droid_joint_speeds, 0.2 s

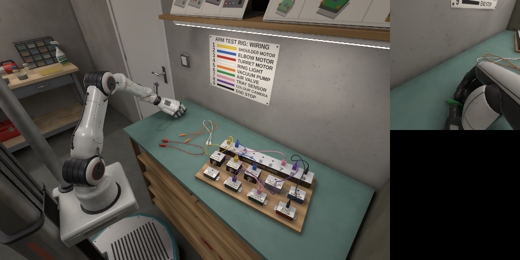R joints -47 41 87 -80 59 139, 680 425 -1, 45 29 -85, 58 -81 3, 5, tips 25 48 154, 25 86 157, 9 61 105, -14 57 94, -30 56 85. Torso joints 479. Base. Camera 191 -675 731, 38 70 -60, 85 -52 -7

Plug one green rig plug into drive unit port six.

[0.00, 0.00, 0.00, 0.00, 0.00, 0.00, 0.98, -0.004, 0.021, 0.001, 0.002, -0.021, -0.002, 0.000, 0.000, 0.000, 0.000, 0.000, 0.000, 0.000, 0.000, 0.000, 0.000, 0.000, 0.000, 0.00]
